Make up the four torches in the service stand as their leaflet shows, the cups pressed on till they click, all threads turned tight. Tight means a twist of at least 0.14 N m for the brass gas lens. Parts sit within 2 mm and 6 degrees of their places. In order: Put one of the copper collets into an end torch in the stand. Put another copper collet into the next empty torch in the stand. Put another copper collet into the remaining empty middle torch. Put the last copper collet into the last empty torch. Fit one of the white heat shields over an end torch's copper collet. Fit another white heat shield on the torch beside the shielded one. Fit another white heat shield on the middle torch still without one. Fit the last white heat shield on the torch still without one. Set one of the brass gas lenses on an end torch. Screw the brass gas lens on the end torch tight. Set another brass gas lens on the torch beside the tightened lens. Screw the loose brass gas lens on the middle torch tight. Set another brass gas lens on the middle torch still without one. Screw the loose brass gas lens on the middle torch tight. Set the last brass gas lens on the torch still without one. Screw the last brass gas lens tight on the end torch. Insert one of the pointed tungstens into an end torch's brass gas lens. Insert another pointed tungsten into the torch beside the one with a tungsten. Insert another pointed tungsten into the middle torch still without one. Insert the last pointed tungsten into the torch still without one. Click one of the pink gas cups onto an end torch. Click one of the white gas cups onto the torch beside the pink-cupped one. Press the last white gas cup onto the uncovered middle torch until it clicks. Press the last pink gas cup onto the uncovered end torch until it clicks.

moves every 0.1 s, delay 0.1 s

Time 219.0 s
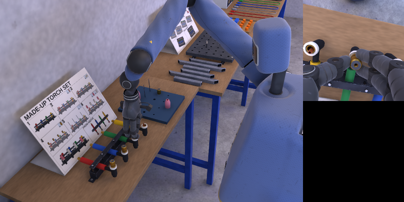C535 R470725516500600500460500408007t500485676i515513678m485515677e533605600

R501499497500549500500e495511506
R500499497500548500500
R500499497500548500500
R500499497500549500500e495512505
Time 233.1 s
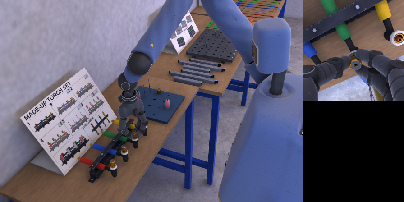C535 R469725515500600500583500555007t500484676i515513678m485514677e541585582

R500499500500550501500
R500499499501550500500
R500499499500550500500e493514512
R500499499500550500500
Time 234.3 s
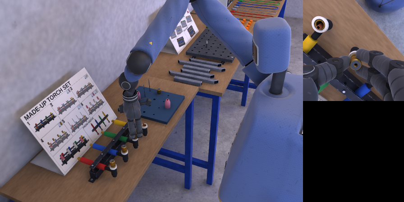C535 R469725516500600500526500404007t500485676i515513678m485514677e535598595

R500499498500527500500
R501499498500537501500e497510508
R501499498500543501500
R501499497500546500500e495512508
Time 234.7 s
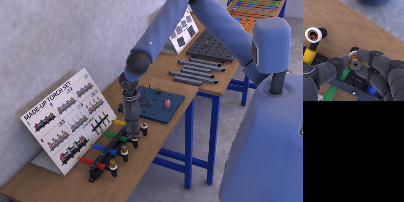C535 R470725516500600500493500400007t500485676i515513678m485514677e534601597

R501499497500546500500
R500499497500546500500m500488495e495511506
R500499497500547500500
R500499497500547500500i500491496
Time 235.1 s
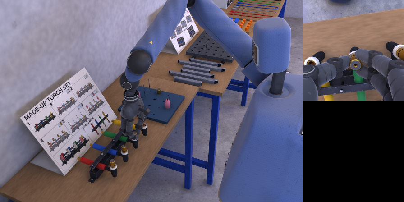C535 R470725516500600500432500427006t500484676i515511677m485514677e532605600

R500498498500546500500e495511505
R500499498500543500500i500495498m500485494
R499498498501537500500
R499498499500523500500i500498499m500483493
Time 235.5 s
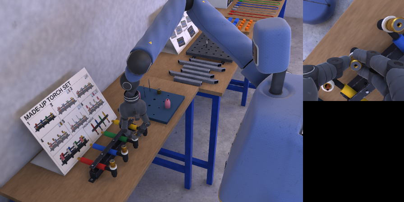C535 R471726515500600500401500484005t500485676i515507676m485516678e530610602

R499498500500509500500
Ri500502500
hold
Rt500512495i500501500m500487495
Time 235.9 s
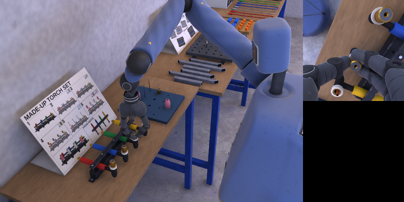C535 R471726515500600500400500505005t500484676i515505675m485517678e529612603

Rt500504498m500495498
Rt500499500m500501500
Rt500498500i500502500m500502500
Rt500497500i500504500m500503500
Rt500496500i500506500m500504500
Rt500491500i500518502m500508500
Rt500494500i500522503m500506500
Ri500521502m500502500
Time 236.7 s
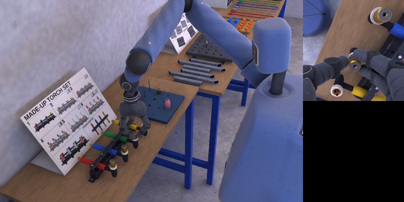C535 R470725515500600500400500505016t500479676i515511675m485522678e529612603

Ri500508501
Ri500499501
hold
Ri500496500
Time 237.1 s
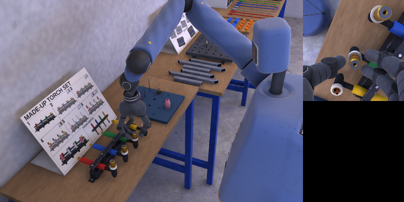C535 R470725515500600500400500505029t500475676i515528678m485524678e529612603

Rt500499501
R501498499
R501491499
R500483498t500503500i500497500m500497500e507490498
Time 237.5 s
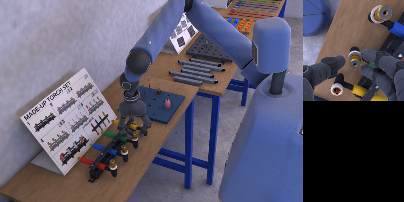C535 R470725515500600500400500505028t500474677i515524678m485524678e530612603

R500477498t500505498i500497499m500497499e509486497
R501475500500499500500t500502500i500498500m500498500e512484497
R504477512500492500500t500504499i500497500m500497500e524475500
R508482527500484500500t500499501i500501501m500501501e533473506
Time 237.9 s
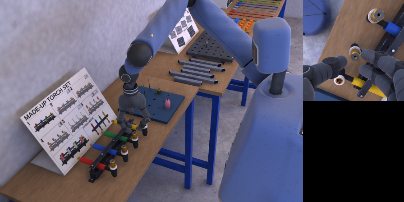C535 R471716516500600500400500503022t500477676i515522678m485522678e534606602

R512492539500477500500i500500501m500500501e535485519
R514504546500472500500m500501500e531499527
R514510549500471500500e530504529
R514509548501471500500e530504527
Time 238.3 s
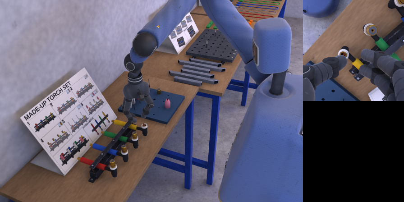C535 R475714534500600499405499467022t500477677i515522679m485522678e548599609

R514508547501471500500i500500499e530504525
R515509547501471499500e530504524
R515509548501471499500e529505523
R514509548501471500500e530506522
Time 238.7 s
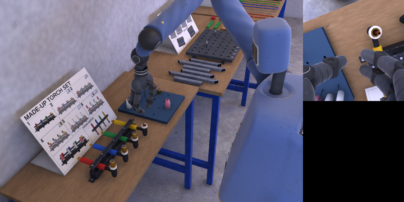C535 R481719555500600499428500431022t500477677i515522678m485522678e561600621

R514509548501471500500e529513526
R514509548501470500500
R514509548501470500500
R515508547501471500500
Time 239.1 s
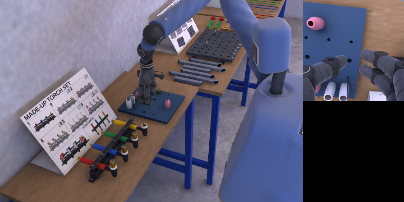C535 R486723576500600499464499407022t500477677i515522678m485522678e574605632

R515508548501471500500e528507515
R514509548501471500500e527506513
R514509547501471500500e525507512
R514509547501471500500
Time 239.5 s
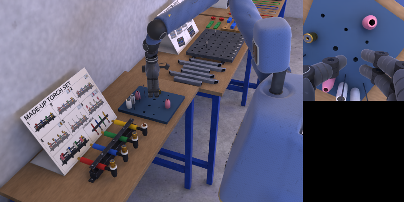C535 R492728598500600499507499400023t500477677i515522678m485522678e587608639

R513507544501473500500
R512507539501476500500
R509505528502482500500e512503504
R506502518502489500500
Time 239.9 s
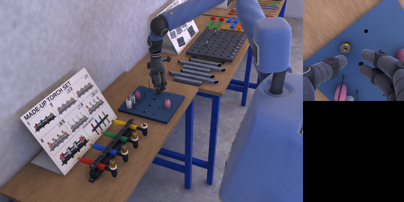C535 R496732616500600499543499410023t500477677i515522678m485522678e597612644

R503500508501494500500
R501499503501497500500
hold
hold
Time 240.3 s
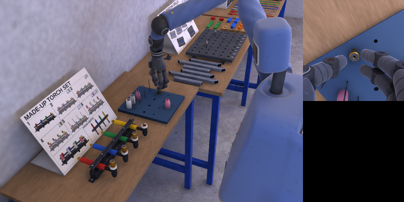C535 R497732620500600500551500414023t500477677i515522678m485522678e599612645

hold
R501507499e498514508
R501515499e497526515
R500518499
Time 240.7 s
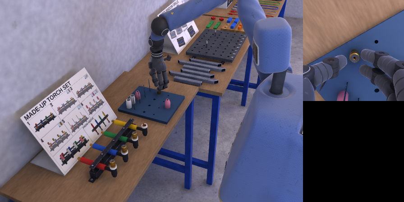C535 R497734620500600500550500414023t500477677i515522678m485522678e599613645

R500514499
R500506498500500500500
hold
hold
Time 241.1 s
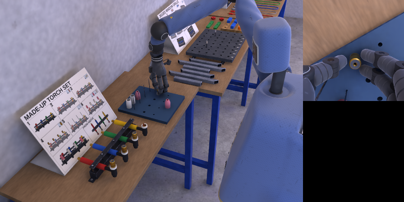C535 R497740620500600500550500414023t500477677i515522678m485522678e597619649

Rt500505500i500497500m500496500
Ri500496500m500495500
Rt500505500i500496500
Rt500505500i500496500m500495500
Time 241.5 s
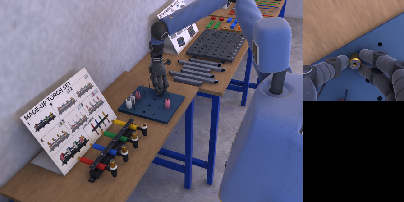C535 R497740620500600500550500414015t500481677i515519678m485518678e597619649

Rt500505500i500496500m500495500
Rt500501500i500496500m500495500
Rt500503498i500499499m500499499
Rt500507497i500496498m500496498
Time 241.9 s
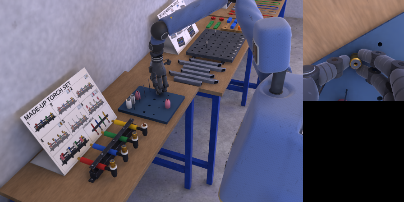C535 R497739620500600500550500414011t500483677i515517678m485515679e597619649

Rt500512495i500493497m500494497
Rt500512495i500491497m500492497
Rm500492497
hold
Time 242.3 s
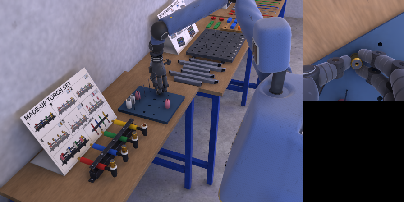C535 R497740620500600500550500414007t500486676i515517678m485514677e597619649

Rt500510496
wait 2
R501493499
R500486498500499500500
R499476495500497500500
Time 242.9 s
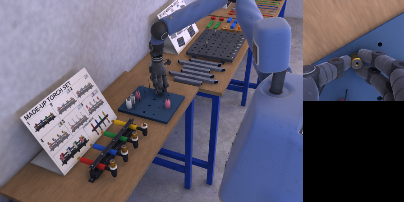C535 R497739620500600500550500414007t500486676i515517678m485514677e598619649

R498471490500494500500
R494473476500485500500e493483488
R491480463501475499500e483481485
R489485456501469499500e478482484
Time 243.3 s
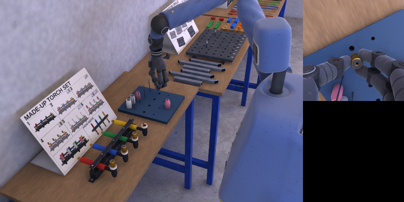C535 R496729616499600500560500420007t500486676i515517678m485514677e598613645

R489489455500468499500i500490496e478484485
R490490454500468499500e478486485
R490489454500469500500e478486483
R489489454499469500500e478486482
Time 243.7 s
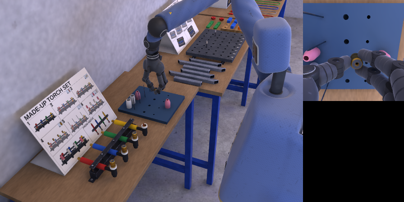C535 R492724597501600502590500455007t500486676i515517678m485514677e588605637

R489489455499468499500e477486481
R489489455500468499500e477486480
R489489454500469499500e478487480
R490489454499469499500e478487478
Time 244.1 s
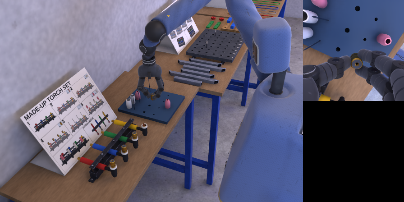C535 R488720578501600502600499501007t500486676i515517678m485514677e578598628

R490489454499468499500e478487477
R489489455499468499500e478487476
R489489455499469499500e478488474
R489490455499469499500e479488473
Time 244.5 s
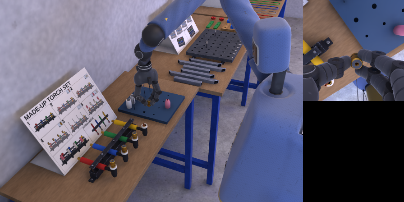C535 R485716561501600503591498541007t500486676i515517678m485514677e568591616

R490490455500469499500
R490492456499470500500
R491497461499473500500
R494507475499483499500
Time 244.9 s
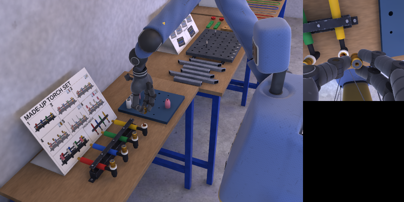C535 R480713542502600504563496578007t500486676i515517678m485514677e559585603

R498516489500493500500
R500516498e492508503
R501509500e496505503
R501503499e498503503
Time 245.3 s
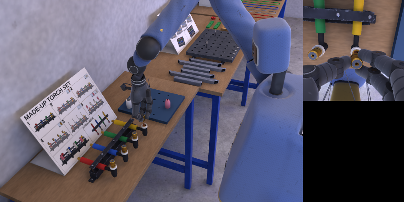C535 R478718534501600504544496589007t500486676i515517678m485514677e553586599

R500501498t500509497i500490496e499503502
Re499502502
hold
hold
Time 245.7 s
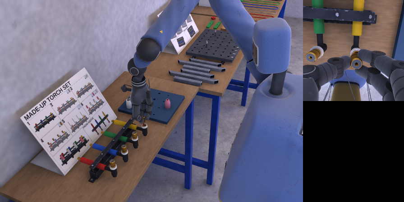C535 R478719534501600503545496589007t500485676i515517677m485513677e553587599

hold
R501502498499500500500
R501506498
R501507499
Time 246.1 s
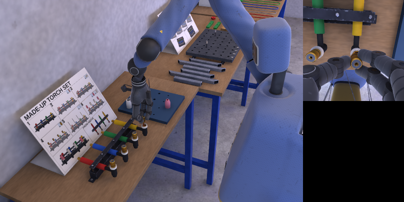C535 R479719533501600503545497589007t500485676i515516677m485513677e553587600

R501505499
R502503499
R503503500
R503503501
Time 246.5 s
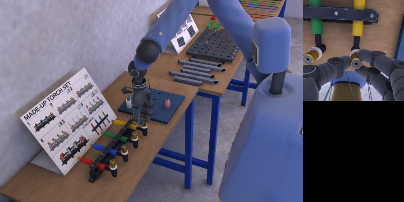C535 R479722534501600502545497589007t500485676i515516677m485513677e551589601

R502504500
R500504499
R500503498
hold
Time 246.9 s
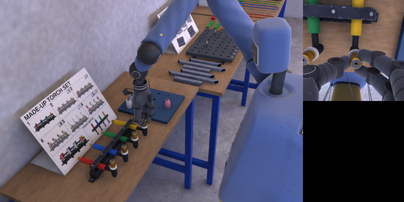C535 R479724534501600502545497589007t500485676i515516677m485513677e551590602

R501502499
hold
Rm500496499
hold
R500501499500502500500t500511495i500489496m500495498
R500501499500512500500m500494498
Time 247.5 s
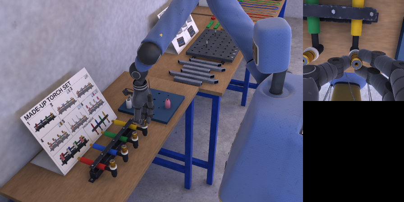C535 R479724534501600502545497589007t500485676i515516677m485513677e551590602

R500501499500524500500e497506504
R499501500500536500500
R499501500500546500500
R499502501500551500500e494515512
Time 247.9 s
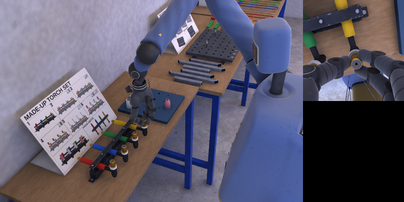C535 R479724534502600502576498564006t500486676i515516677m485513677e550592603

R500501501501552500500
R500501501501551500500
R501501501500551500500e498516514
R501501501500550500500
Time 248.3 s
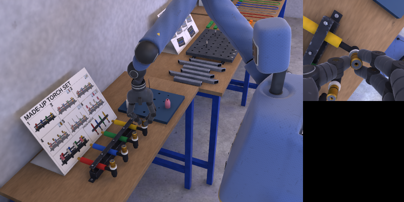C535 R478724535502600500600498495006t500485676i515516677m485512677e548597608

R502501501500550500500e499514513
R502501501500549500500
R503501501500549500500e500514513
R503501500500549500500
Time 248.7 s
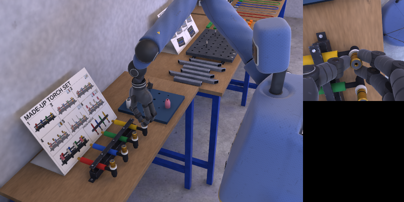C535 R479724536502600498571497430006t500485676i515516677m485512677e548603613

R503501500500550500500e500513511
R503501500500550499500
R504501499500549499500
R504501499500548500500e499512508
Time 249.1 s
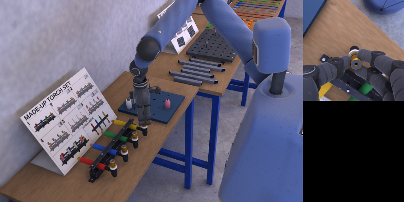C535 R479724537501600497507497400006t500485676i515516677m485512677e548607618

R504501498500548500500e500509507
R504501498500548500500e499509506
R503501497500548500500e497510506
R503501497500547500500
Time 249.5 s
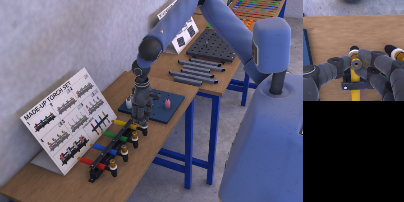C535 R480724537498600497441497419006t500485676i515516677m485512677e549611621

R503501497500547500500e497509504
R503501496500547499500
R502501496500547499500
R502501496500546500500e494507501
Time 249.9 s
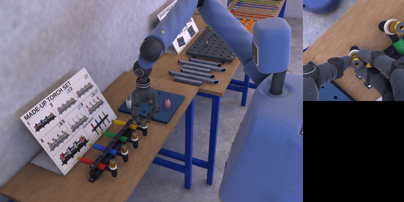C535 R481724536497600499403497475006t500486676i515516677m485513677e547614622

R502501497500532500500e497504500
R501501497500514500500
hold
hold
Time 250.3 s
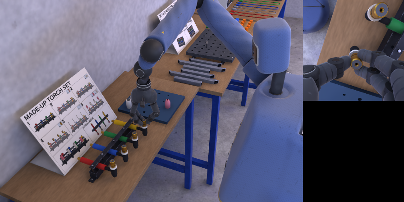C535 R481724536497600500401497513006t500486676i515516677m485513677e546615622

hold
hold
R501501498500501499500t500509496i500490496m500495498e501498499
R501501498500500499500t500504499i500496499m500498500e504489495
R501501498500487500500t500499500i500501500m500501500e507484493
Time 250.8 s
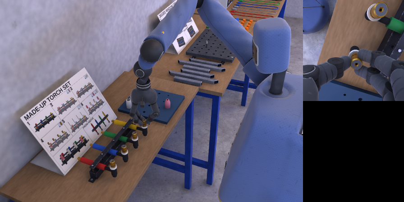C535 R481725536497600500401497513006t500486676i515516677m485513677e546614621

R501501499500471500500t500498500i500502500m500502500
R501501499500460500500t500497500i500503500m500503500e504495499
R500500500500455499500t500496500i500503500m500504500
R500499499500453499500t500492500i500507500m500510501e503495498
